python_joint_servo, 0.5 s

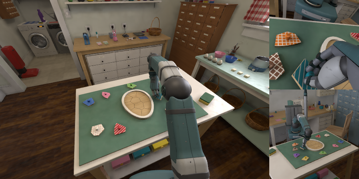R joints -5 45 59 107 -147, 579 16 53, 6 -32 -95, -92 35 -18, 10, tips 15 33 125, 24 56 126, 6 59 125. Torso joints 474. Base. Camera 25 173 574, 75 0 -66, 0 -100 0
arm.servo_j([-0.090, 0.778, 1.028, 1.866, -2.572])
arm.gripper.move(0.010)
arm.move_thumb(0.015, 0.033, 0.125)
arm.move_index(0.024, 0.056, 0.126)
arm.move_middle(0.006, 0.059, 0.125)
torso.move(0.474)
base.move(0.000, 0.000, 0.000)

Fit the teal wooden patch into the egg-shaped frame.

arm.servo_j([-0.078, 0.790, 1.053, 1.830, -2.578])
arm.gripper.move(0.000)
arm.move_thumb(0.015, 0.036, 0.124)
arm.move_index(0.024, 0.054, 0.126)
arm.move_middle(0.006, 0.058, 0.125)
